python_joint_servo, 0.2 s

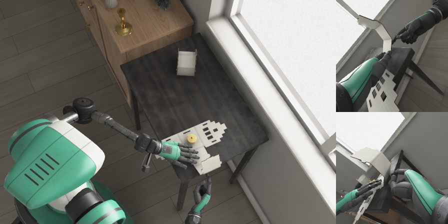R joints -3 20 21 108 105 -48 8, 505 -264 796, 31 95 -8, 95 -31 1, 0, tips 33 78 94, 29 108 122, 5 40 64, -10 38 59, -22 37 55. L joints 68 16 -70 105 29 -67 31, 507 -132 784, 18 -7 -98, -67 72 -18, 28, tips 55 -104 74, 28 -143 98, 5 -152 103, -17 -145 97, -39 -121 88. Torso joints 146. Base. Camera 116 -503 2450, 28 31 -91, 76 -65 2
right.servo_j([-0.054, 0.356, 0.368, 1.881, 1.833, -0.840, 0.143])
right.gripper.move(0.000)
right.move_thumb(0.033, 0.078, 0.094)
right.move_index(0.029, 0.108, 0.122)
right.move_middle(0.005, 0.040, 0.064)
right.move_ring(-0.010, 0.038, 0.059)
right.move_little(-0.022, 0.037, 0.055)
left.servo_j([1.188, 0.284, -1.217, 1.834, 0.507, -1.165, 0.549])
left.gripper.move(0.028)
left.move_thumb(0.055, -0.104, 0.074)
left.move_index(0.028, -0.143, 0.098)
left.move_middle(0.005, -0.152, 0.103)
left.move_ring(-0.017, -0.145, 0.097)
left.move_little(-0.039, -0.121, 0.088)
torso.move(0.146)
base.move(0.000, 0.000, 0.000)

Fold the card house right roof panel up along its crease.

right.servo_j([0.010, 0.320, 0.368, 1.760, 1.871, -0.857, 0.054])
right.move_index(0.029, 0.110, 0.121)
left.servo_j([1.178, 0.395, -1.189, 1.951, 0.590, -1.164, 0.487])
left.gripper.move(0.030)
left.move_index(0.028, -0.145, 0.095)
left.move_middle(0.004, -0.153, 0.103)
left.move_ring(-0.018, -0.144, 0.097)
left.move_little(-0.039, -0.121, 0.087)
